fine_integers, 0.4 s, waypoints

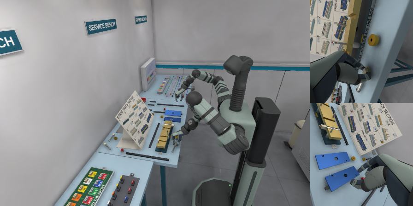R 429 -368 150, 0 0 -100, 90 44 0, 12, tips 13 22 105, 13 57 105, 5 37 62, -8 34 55. L 397 33 13, 8 38 -92, -98 19 0, 3, tips 12 -28 105, 13 -51 106, 5 -36 62, -9 -34 56. Base. Camera 268 927 842, 25 -84 -48, -97 -25 -6
42871,-36811,15042,16652,26628,24,1239,1279,2166,10461,1289,5678,10533,528,3651,6214,-832,3358,5525,39689,3347,1322,-17913,21617,3594,331,1227,-2784,10540,1290,-5110,10645,521,-3640,6229,-856,-3388,5573,0,0,0

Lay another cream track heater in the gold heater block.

42877,-36811,15040,16626,26626,28,1193,1296,2129,10462,1279,5700,10529,523,3643,6191,-835,3377,5468,39699,3405,2561,-17913,21630,3611,0,1352,-3956,10044,1519,-3896,10140,523,-3648,5847,-856,-3391,5219,17,-9,0
